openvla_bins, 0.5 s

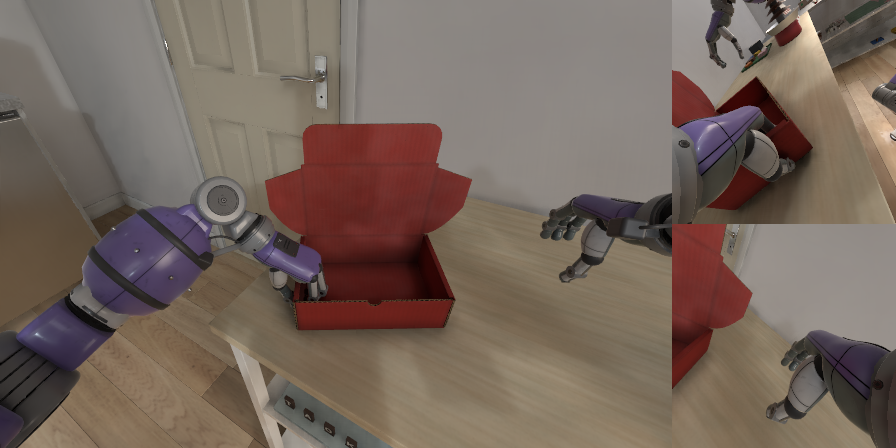R 338 43 444, -4 65 76, 18 -74 65, 63, tips 15 8 124, 21 86 125, 4 86 125, -13 87 122. L -61 137 515, 3 80 59, -99 -4 11, 4, tips 17 -36 124, 22 -56 125, 6 -54 122, -12 -53 121. Base. Camera 1197, 0 -80 -60

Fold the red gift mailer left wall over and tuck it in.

184 139 124 124 180 172 208 128 123 128 128 133 128 128 132 128 128 132 128 128 115 118 128 128 128 27 129 148 134 130 118 130 130 117 132 127 123 129 128 128 128
